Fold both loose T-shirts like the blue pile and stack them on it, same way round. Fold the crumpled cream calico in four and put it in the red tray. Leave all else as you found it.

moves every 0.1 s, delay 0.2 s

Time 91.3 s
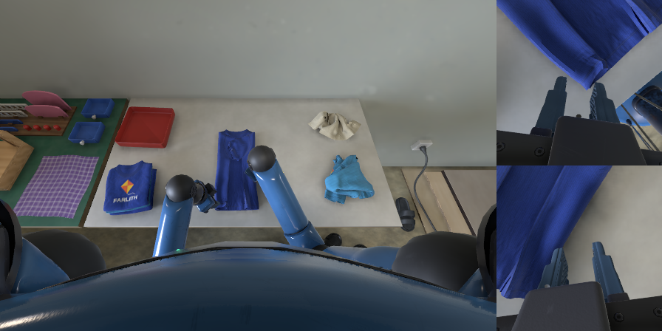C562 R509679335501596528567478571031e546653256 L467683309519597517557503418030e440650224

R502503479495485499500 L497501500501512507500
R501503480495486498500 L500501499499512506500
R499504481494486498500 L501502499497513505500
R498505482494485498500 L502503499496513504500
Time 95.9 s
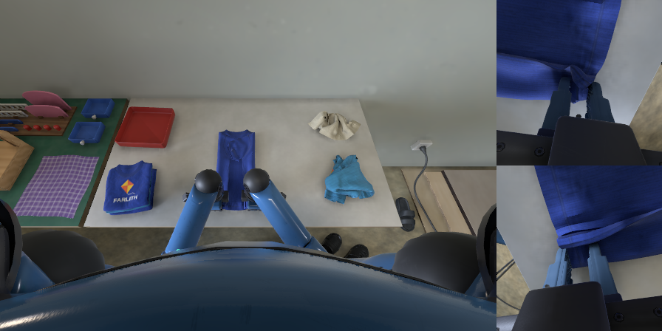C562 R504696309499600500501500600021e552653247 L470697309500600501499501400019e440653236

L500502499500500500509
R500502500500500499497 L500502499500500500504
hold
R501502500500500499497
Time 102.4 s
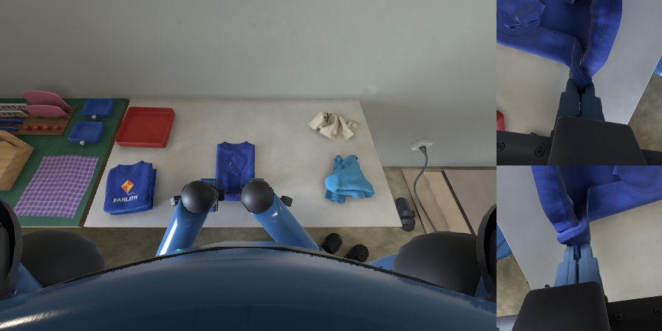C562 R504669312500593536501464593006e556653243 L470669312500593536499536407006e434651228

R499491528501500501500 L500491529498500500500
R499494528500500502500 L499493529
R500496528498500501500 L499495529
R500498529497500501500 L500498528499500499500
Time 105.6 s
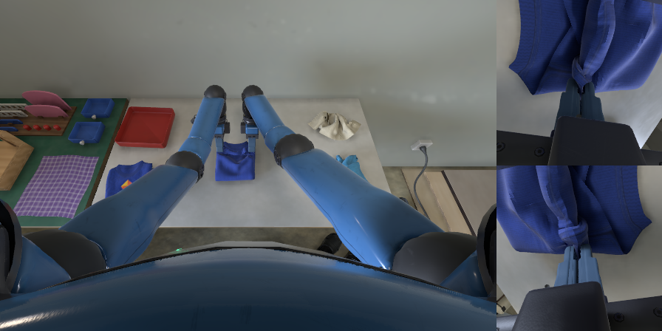C562 R503688367500592460501540592006e528613318 L469688367499592460499460408006e456624312

R502499501 L498499501
R503499501 L498499502
R503498501 L498498502
R503498500 L497498501
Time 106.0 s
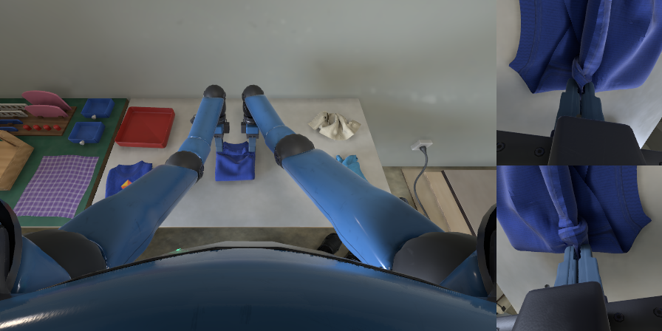C562 R503688367500592460501540592006e528613317 L468688367499592460499460408006e456624312

R502498500
L499499500
hold
R501500500
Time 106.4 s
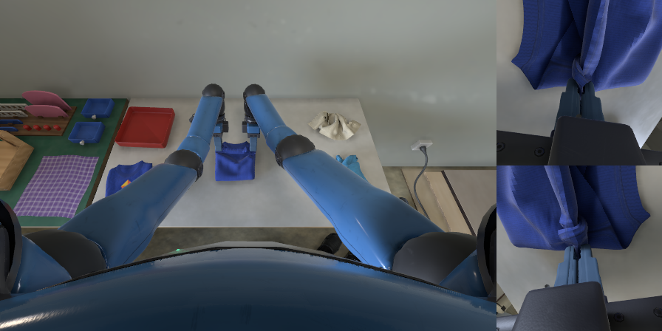C562 R504687367500592460501540592006e529613317 L467687368499592460499460408006e455624313

hold
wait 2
R499501500 L500501500
R498503501499500500500 L500503501
R498503501 L501503501
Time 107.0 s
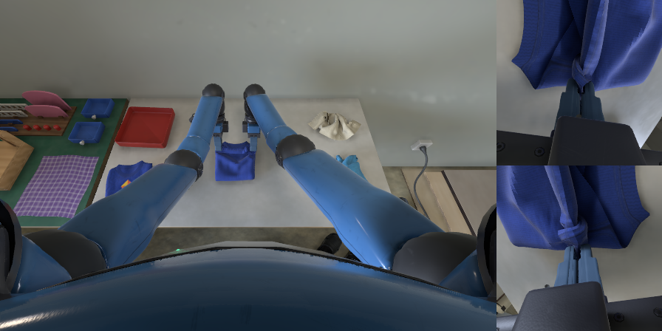C562 R504687367500592460501540592006e529613317 L467687368499592460499460408006e455624313

R498502501 L501503501
R498503501 L502503501499500499500
R499503501 L502503501
hold
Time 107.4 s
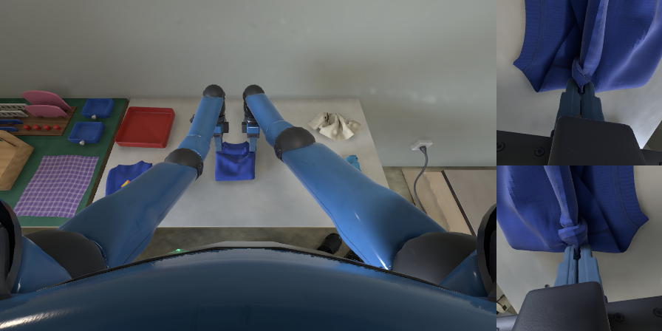C562 R504689368500591459501541591006e528609320 L468689368499591460499460409006e456623314

hold
hold
hold
R500499500500500500514 L500500500500500500514
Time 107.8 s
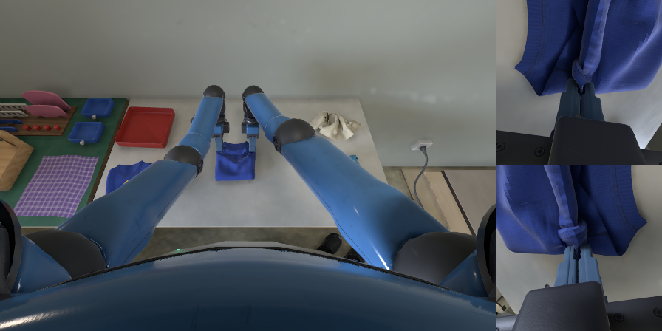C562 R503690368500591459501541591006e527604322 L468690368500591459499459409006e456621315

hold
L500499500
hold
hold
hold
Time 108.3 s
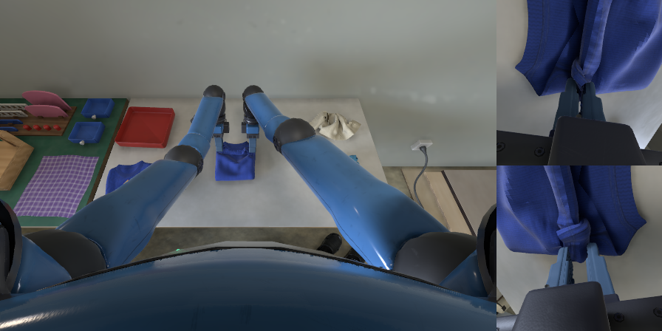C562 R503690368500591459501541591020e527604322 L468690369500591459499459409015e456621315

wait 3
R500500504502500500500 L500500504503500500500
R500501510505500500500 L500500509505500500500
R500501515508500500500 L500500515508499500500
R500500520510500500500 L500499520510499501500
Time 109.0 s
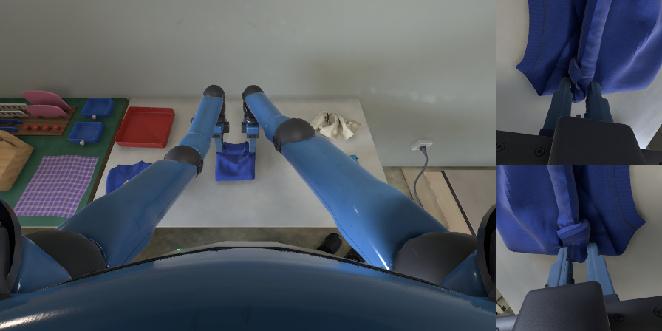C562 R503690369500592460501540592020e527604322 L468690369500592460499460408020e456622315

R501499522511500500500 L499498521511500501500
R501496522511500500500 L499496521512501500500
R503493514510500500500 L497494515511500500500
R505490507509500500500 L495490508509500500500
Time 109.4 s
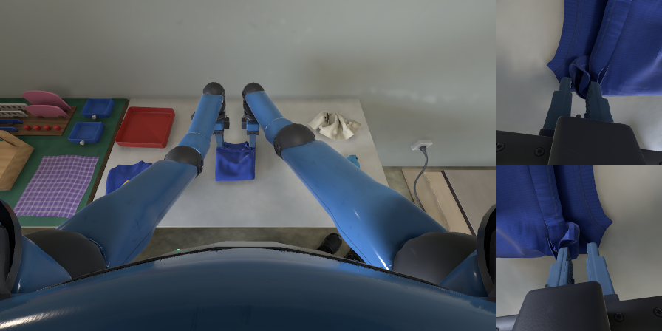C562 R503690377500596474501526596020e528608321 L468689377499596473500473404020e456622315

R507487503508500500500 L493486503507500500500
R509483502507500500500 L492483502507500500500
R508485501505500500500 L493485502505500500500
R506489501503500500500 L494488501503500500500
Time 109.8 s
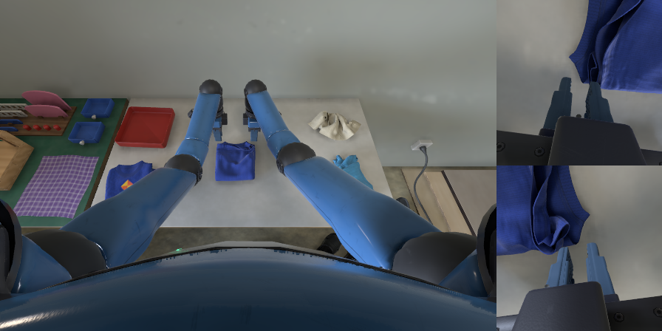C562 R505686381500599486501514599020e530619313 L466686382500599486499486401020e454627310

R504494501 L496493500502500500500
hold
hold
hold
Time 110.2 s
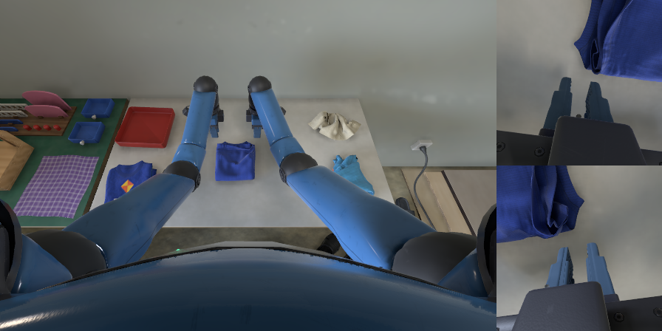C562 R508680382500600493501507600020e532623310 L463680382500600494500494400020e453630307

hold
hold
hold
R505499498502500500503 L503500496500503500508
R511498495503500499506 L507500490501507500525
